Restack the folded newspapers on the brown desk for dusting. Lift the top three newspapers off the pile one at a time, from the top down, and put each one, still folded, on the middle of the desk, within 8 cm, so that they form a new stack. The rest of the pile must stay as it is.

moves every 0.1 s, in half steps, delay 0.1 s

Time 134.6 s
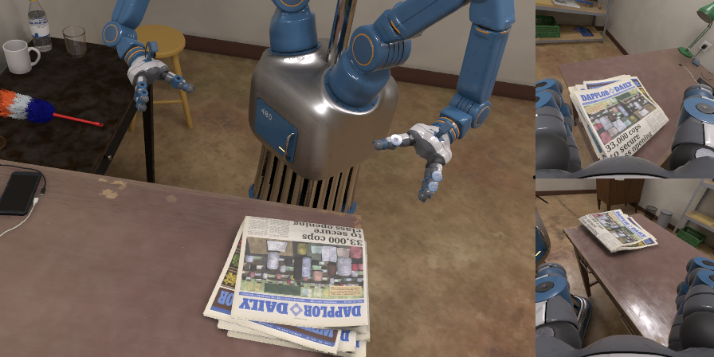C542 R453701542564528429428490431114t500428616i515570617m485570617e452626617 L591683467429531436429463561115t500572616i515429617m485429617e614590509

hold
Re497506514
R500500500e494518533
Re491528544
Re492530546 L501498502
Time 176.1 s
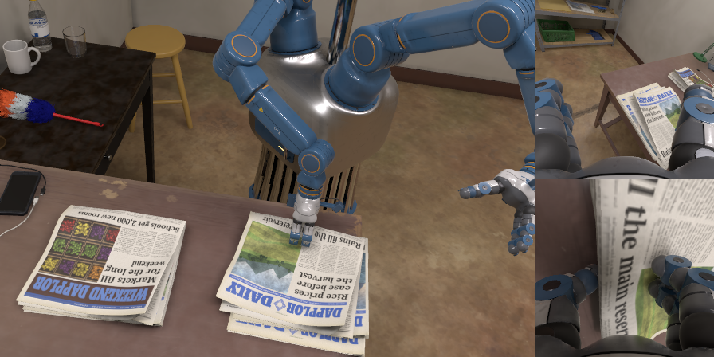C542 R547758484497598480484480403039t500472614i515533616m485535617e497669541 L630683434429531436429463561115t500572616i515429617m485429617e625608496

hold
Rt500509497i501492498
hold
Rt500507498i501493498
Rt500506499i501494499m500491498
R497506499504500499500
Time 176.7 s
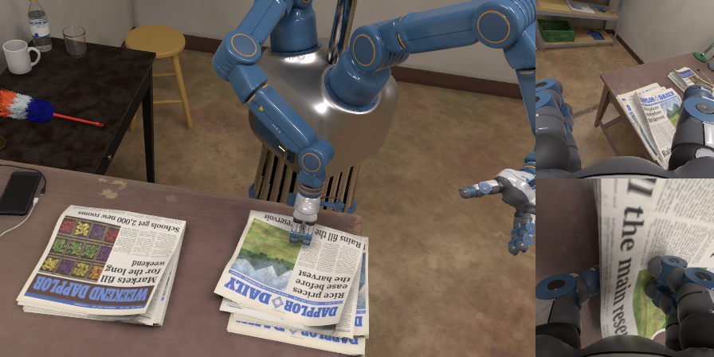C542 R547757484497598479483479404035t500474614i514531616m484533617e497669541 L630683434429531436429463561115t500572616i515429617m485429617e625608496

R496504498510500501500t500507498
R496502498514500500500i501493498
R497502499515500497500t500508497m500490497
R498502501511500498500
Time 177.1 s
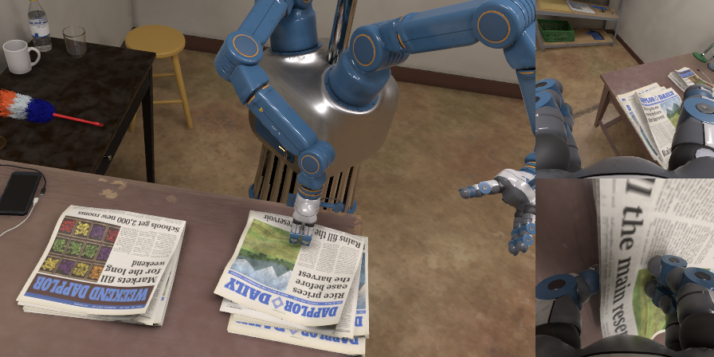C542 R546757484497599485483485403036t500473615i515531617m485533617e498669540 L630683434429531436429463561115t500572616i515429617m485429617e625608496

R499502503507500500500
R499500503503500501500
R499498503496500501500t500508497
R499496503487500502500i501493498
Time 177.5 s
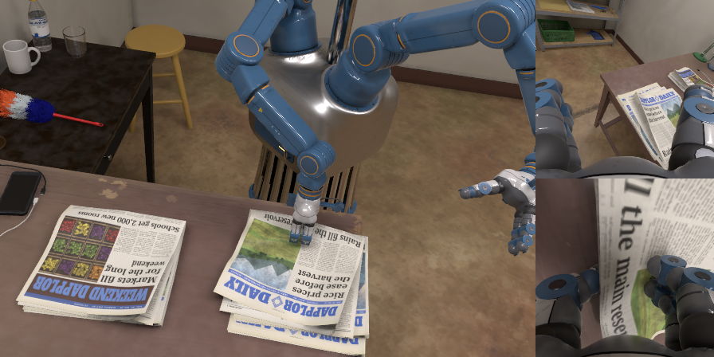C542 R547756484497599486483486402032t500475614i515530616m485531617e498669540 L630683434429531436429463561115t500572616i515429617m485429617e625608496

R499494503479500505500t500507497m500491497e481490508
R499490503470500506500t500506498i500494499m500492498
R499490503467500505500t500505498
R501490504472500505500t500505499i500496500m500495499
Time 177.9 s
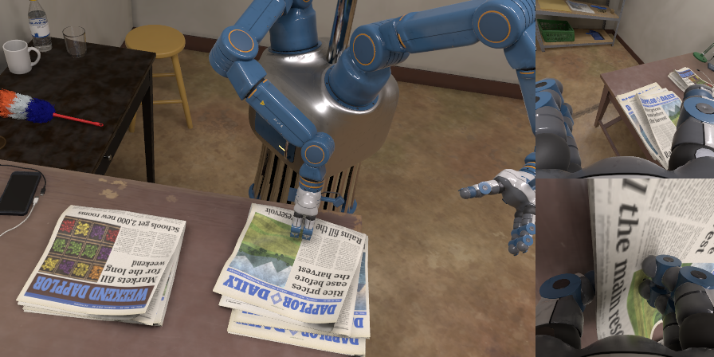C542 R546754485494595469484468407022t500480613i515525615m485525616e495667541 L630683434429531436429463561115t500572616i515429617m485429617e625607495

R501490504476500504500i500496499m500495499
R502492503479500502500t500504499
R501494502481500503500t500504499i500496499m500495499
R499490503479500505500t500504499
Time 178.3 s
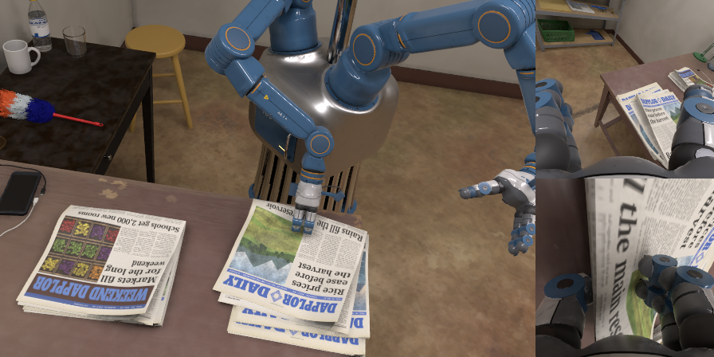C542 R547753485492587452485451414016t500483612i515522615m485522615e492666542 L630683434429531436429463561115t500572616i515429617m485429617e625607495

R499486503476500504500t500503499
R499486503472500505500t500497504i500502503m500501503
R501486504467500505500t500498504i500501503m500500503
R501486504466500506500t500499503i500500502m500499502e509510496
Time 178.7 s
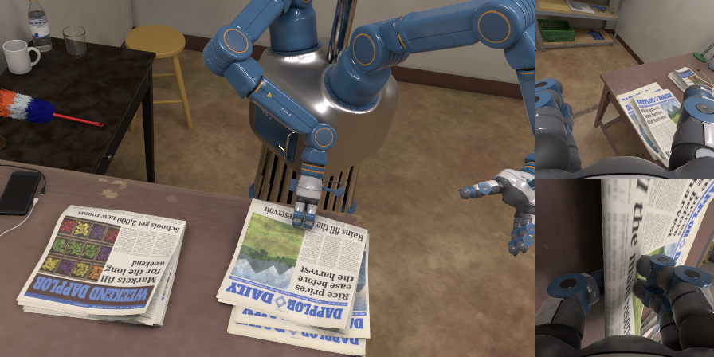C542 R547750486489574433488432427016t500482615i515521617m485521617e491668543 L630683434429531436429463561115t500572616i515429617m485429617e625607495

R501486504467500505500t500503501i500497501m500496500e518498490
R501488502478500503500t500505500i500496500m500494500e516496492
Rt500505500i500495500
R500500500t500506500i500495500m500494500
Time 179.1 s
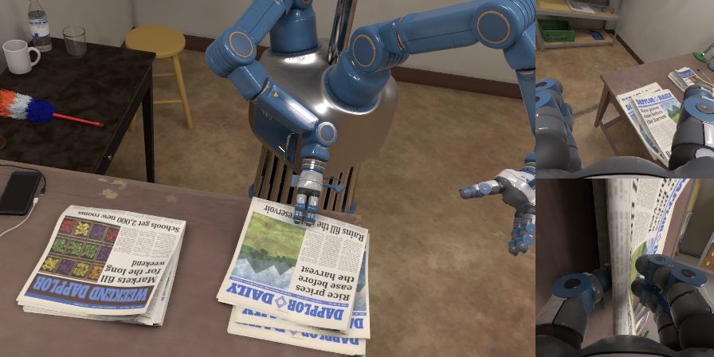C542 R547747487487562422490421439011t500485616i515519617m485517618e493668542 L630683434429531436429463561115t500572616i515429617m485429617e625608496

Rt500506500i500495500m500493503
Rt500506499i500494502m500493501
Rt500507499i500493502m500492499
Rt500505499i500491501m500491497
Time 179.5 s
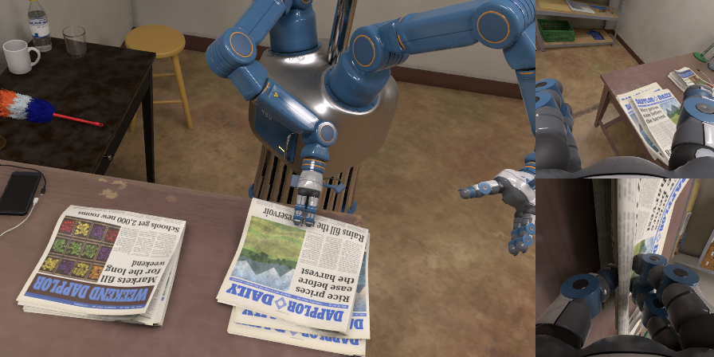C542 R547748487487562422490421439004t500488618i515515620m485514622e493668542 L630683434429531436429463561115t500572616i515429617m485429617e625608496

Rt500503498m500496499
Ri500492497
R500500500t500508496i500495498m500495498
Rt500514493i500493497m500492496
